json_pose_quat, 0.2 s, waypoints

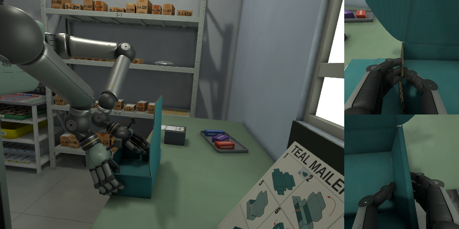R 532 -117 830, 58 -7 -81, -1 -100 7, 22, tips 0 -21 144, 23 19 146, 0 20 146, -23 20 146. L 566 126 847, 85 -3 -53, -3 -100 2, 0, tips 0 8 144, 23 -7 145, 0 -7 146, -23 -6 146. Base. Camera 737 -710 1218, -7 97 -23, 99 9 7
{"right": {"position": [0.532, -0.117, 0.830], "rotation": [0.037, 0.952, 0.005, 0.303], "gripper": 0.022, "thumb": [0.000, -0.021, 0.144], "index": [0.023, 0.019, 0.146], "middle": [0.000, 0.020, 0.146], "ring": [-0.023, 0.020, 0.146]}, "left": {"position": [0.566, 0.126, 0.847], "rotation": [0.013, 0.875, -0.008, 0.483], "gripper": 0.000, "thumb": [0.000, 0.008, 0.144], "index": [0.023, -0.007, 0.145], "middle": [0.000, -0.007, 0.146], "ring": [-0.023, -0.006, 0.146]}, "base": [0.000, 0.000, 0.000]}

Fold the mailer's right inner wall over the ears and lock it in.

{"right": {"position": [0.530, -0.121, 0.831], "rotation": [-0.004, 0.953, 0.017, 0.303], "gripper": 0.007, "thumb": [0.000, -0.003, 0.137], "index": [0.023, 0.009, 0.143], "middle": [0.000, 0.011, 0.144], "ring": [-0.023, 0.014, 0.145]}, "left": {"position": [0.566, 0.125, 0.840], "rotation": [0.007, 0.872, -0.007, 0.489], "thumb": [0.000, -0.012, 0.132], "index": [0.023, 0.004, 0.141], "middle": [0.000, 0.005, 0.141], "ring": [-0.023, 0.003, 0.141]}, "base": [0.000, 0.000, -0.001]}
